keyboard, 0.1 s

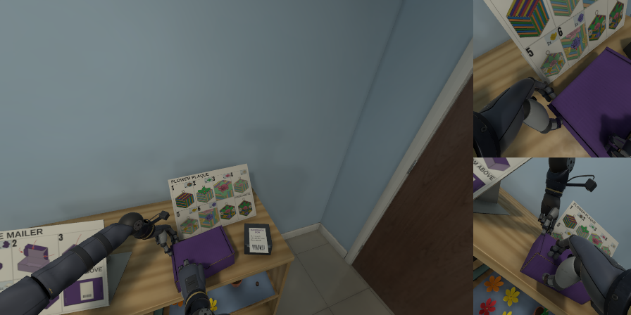R -174 648 284, -20 89 41, -40 -46 80, 38, tips 15 20 124, 24 72 125, 7 75 126, -10 40 66, -21 39 59. L -269 647 400, 40 87 -29, 7 -35 -94, 43, tips 15 -17 124, 24 -75 125, 6 -75 125, -10 -41 66, -21 -40 59. Base. Camera 725, 0 48 88, 100 0 0

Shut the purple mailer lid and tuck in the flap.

R> x1 L> x3 index 0 -1 0 middle 0 -1 0
